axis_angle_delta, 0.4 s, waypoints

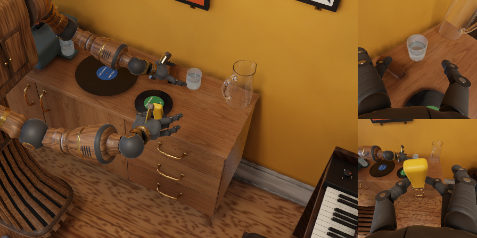R 655 119 393, -10 91 -41, 99 12 1, 28, tips 0 -23 144, 23 78 145, 0 23 146, -23 77 145. L 511 603 112, 51 67 -54, 77 -63 -5, 110, tips 0 65 145, 23 -101 130, 0 -63 147, -23 -101 131. Camera 1124 -813 1609, -25 60 -76, 90 43 5

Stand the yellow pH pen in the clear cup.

right position: 0.0 0.0 0.0; gripper: 1.3; thumb: 0.0 1.9 -0.8; index: 0.0 0.0 0.0; middle: 0.0 -2.8 -1.1; ring: 0.0 0.0 0.0
left position: 0.0 0.0 0.0; gripper: 12.6; thumb: 0.0 1.1 0.0; index: 0.0 2.3 1.5; middle: 0.0 -1.1 0.0; ring: 0.0 2.2 1.3
